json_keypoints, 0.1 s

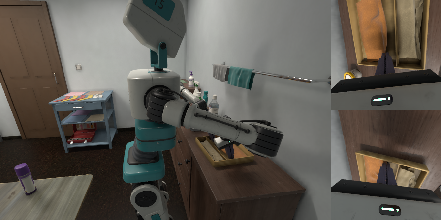R 457 -56 27, 36 16 -92, -93 1 -36, 3. L 445 142 26, 34 -17 -92, -94 -11 -33, 3. Base. Camera -10 -725 588, 14 93 -35, 99 -15 -2
{"right": {"points": [413.6, -74.5, 137.8, 467.3, -55.9, 31.4, 446.2, -55.6, 23.3]}, "left": {"points": [403.1, 161.8, 137.0, 433.9, 140.3, 22.5, 455.1, 142.9, 29.9]}, "base": [0.0, 0.0, 0.000]}

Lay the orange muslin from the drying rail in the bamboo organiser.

{"right": {"points": [410.7, -74.4, 136.2, 462.2, -55.7, 28.9, 443.5, -55.4, 21.8]}, "left": {"points": [400.4, 161.3, 136.6, 431.5, 139.9, 22.3, 450.3, 142.1, 28.7]}}
